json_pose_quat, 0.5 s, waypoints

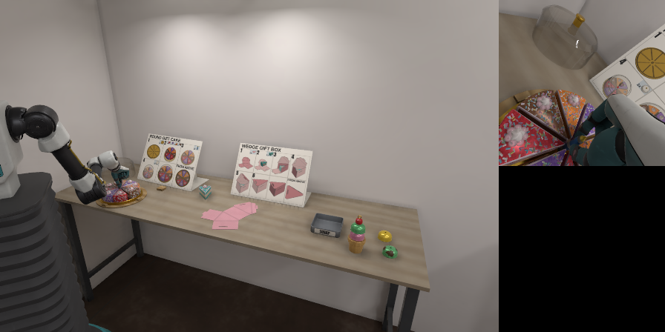R 490 -381 77, 4 -2 -100, 93 -38 4, 0, tips 16 35 124, 17 55 126, 6 45 63, -10 43 56, -22 42 51. Base. Camera -1241 -448 789, 86 -35 -36, -38 -92 -1
{"arm": {"position": [0.490, -0.381, 0.077], "rotation": [0.018, 0.829, 0.559, 0.013], "gripper": 0.000, "thumb": [0.016, 0.035, 0.124], "index": [0.017, 0.055, 0.126], "middle": [0.006, 0.045, 0.063], "ring": [-0.010, 0.043, 0.056], "little": [-0.022, 0.042, 0.051]}, "base": [0.000, 0.000, 0.000]}

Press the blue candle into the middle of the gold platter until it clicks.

{"arm": {"position": [0.491, -0.382, 0.081], "rotation": [0.019, 0.827, 0.561, 0.013], "thumb": [0.017, 0.045, 0.121], "index": [0.018, 0.046, 0.122], "ring": [-0.010, 0.043, 0.055], "little": [-0.021, 0.041, 0.051]}}
